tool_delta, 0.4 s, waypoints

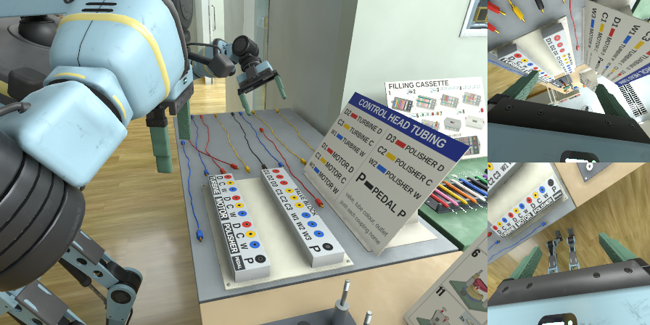R -108 213 456, 0 100 0, -8 0 -100, 110. L 69 291 944, 30 67 -68, 87 -49 -10, 110. Base. Camera 525, 0 47 88, 100 -1 0

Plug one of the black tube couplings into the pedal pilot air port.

R500500500 L493432459542492462500 B500500500
